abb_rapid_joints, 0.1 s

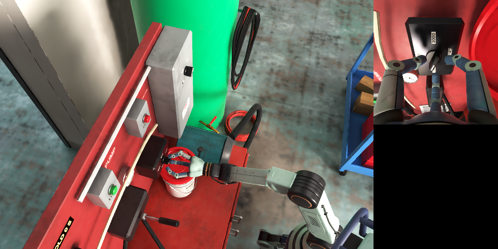R joints 13 12 110 154 42 51, 661 -77 363, 99 7 -7, -10 49 -87, 43, tips 0 -30 146, 25 15 147, -25 15 146. Torso joints 208. Camera 379 453 1604, 19 -50 -84, -95 -31 -3
MoveAbsJ [12.9,12.1,110.0,153.8,41.6,51.1], vmax, fine, tool0;
g_MoveTo 43.0;
Set_thumb [0.0,-30.0,146.5];
Set_index [25.2,14.8,146.6];
Set_middle [-25.3,14.9,146.5];
Set_torso [207.9];

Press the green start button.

MoveAbsJ [12.4,5.6,115.1,152.0,39.1,54.2], vmax, fine, tool0;
g_MoveTo 43.5;
Set_thumb [0.0,-30.8,146.8];
Set_index [25.0,14.8,146.2];
Set_middle [-26.3,15.1,146.4];
